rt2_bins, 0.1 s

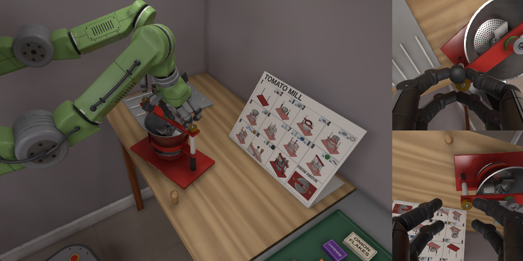R 524 -301 304, 31 0 -95, 1 100 0, 42, tips 19 -29 146, 18 29 146, -18 29 147, -18 -29 147. L 604 -53 255, 0 0 -100, -66 -75 0, 16, tips 19 16 146, 18 -16 146, -18 -6 142, -18 4 142. Base. Camera 92 -759 794, 55 52 -65, 68 -73 0

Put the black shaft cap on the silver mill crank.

0 128 128 128 128 128 128 170 128 128 128 128 128 128 128 128 128 128 128 128 121 112 131 129 127 125 252 128 128 128 128 128 128 128 128 128 128 128 128 128 128 128
